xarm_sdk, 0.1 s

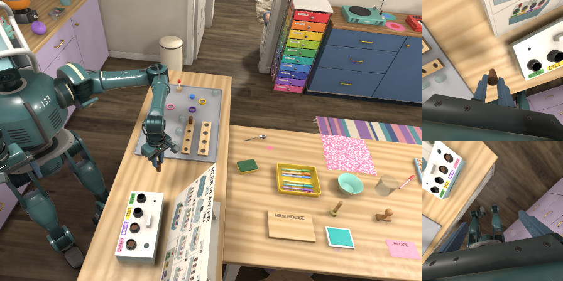R 383 -165 378, 0 0 -100, 0 -100 0, 110. L 459 265 174, -2 0 -100, 0 -100 0, 21. Base. Camera 1055 -180 1084, -42 55 -72, 74 66 7
right.set_servo_cartesian([382.8, -164.7, 377.6, -180.0, 0.0, -0.1])
right.set_gripper_position(850)
left.set_servo_cartesian([459.1, 264.9, 173.9, 179.8, 1.0, -0.1])
left.set_gripper_position(165)
base.move(0.0, 0.0, 0.0)

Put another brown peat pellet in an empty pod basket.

right.set_servo_cartesian([382.9, -164.7, 377.6, -179.9, 0.0, -0.1])
left.set_servo_cartesian([481.4, 216.5, 181.9, 179.8, 0.5, -5.6])
left.set_gripper_position(150)
base.move(-0.2, -0.1, 0.0)
